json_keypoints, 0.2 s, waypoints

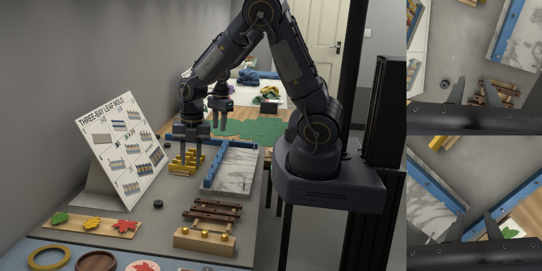R 402 -279 102, 0 1 -100, 76 -65 -1, 37. L 423 174 123, 0 0 -100, -98 -18 0, 34. Base. Camera 191 1263 570, 17 -94 -31, -98 -19 3
{"right": {"points": [402.4, -280.2, 221.8, 380.6, -261.0, 101.9, 423.9, -297.6, 101.6]}, "left": {"points": [422.8, 173.1, 242.9, 396.5, 168.8, 122.9, 449.2, 178.6, 123.0]}, "base": [0.0, 0.0, 0.000]}

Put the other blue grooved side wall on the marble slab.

{"right": {"points": [419.9, -303.6, 221.2, 406.9, -277.7, 101.3, 433.2, -327.8, 101.0]}, "left": {"points": [437.0, 196.2, 250.3, 410.9, 190.1, 130.3, 462.8, 203.5, 130.3]}, "base": [-0.1, -0.1, 0.000]}
